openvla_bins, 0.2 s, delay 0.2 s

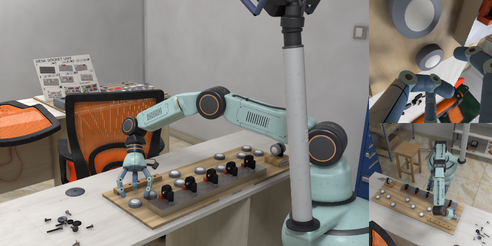R -176 255 1519, 5 94 -33, 10 -33 -94, 60, tips 0 24 112, 39 23 147, -39 23 147. Base. Camera 748, 2 -95 -30

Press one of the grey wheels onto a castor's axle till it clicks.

128 133 129 128 128 128 108 128 128 129 128 128 128 128 128 128 128 128 128
